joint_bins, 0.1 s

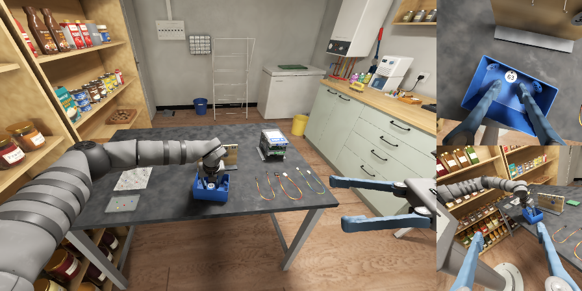R joints 4 47 27 130 -94 102 -57, 370 -238 307, 22 91 -35, 95 -29 -15, 124. L joints 84 23 -100 87 -137 90 56, 617 93 38, 25 6 -97, 25 -97 0, 36. Camera 107 9 623, 81 8 -58, 10 -99 0

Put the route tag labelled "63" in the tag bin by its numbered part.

128 128 128 128 128 128 128 255 137 130 127 137 125 134 132 73
